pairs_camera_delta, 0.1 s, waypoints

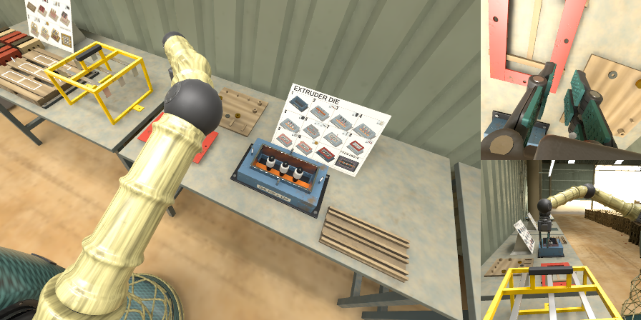R -240 -280 981, -3 57 82, 41 -74 53, 24. Base. Camera 863, 5 -57 -82

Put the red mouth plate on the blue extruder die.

position x=-23 y=-4 z=+7 rotation rx=+0.3 ry=-0.9 rz=+0.1 | base forward=+0 left=+0 turn_left=+0.0
